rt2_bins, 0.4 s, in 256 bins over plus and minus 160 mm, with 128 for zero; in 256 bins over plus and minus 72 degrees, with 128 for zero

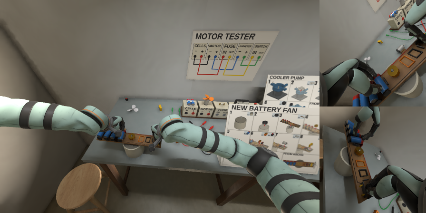R 452 50 937, 1 0 -100, 85 53 1, 0, tips 11 33 103, 18 40 105, 3 39 104. L 459 220 967, 0 -1 -100, -100 4 0, 22, tips 13 -22 105, 18 -56 105, 3 -56 105. Base. Camera 138 8 1396, 77 7 -64, 8 -100 -1

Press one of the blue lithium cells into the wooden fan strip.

0 128 128 128 128 128 128 253 128 128 128 128 128 128 128 128 128 128 128 117 128 128 128 185 128 128 128 128 128 128 128 128 128 128 128 128
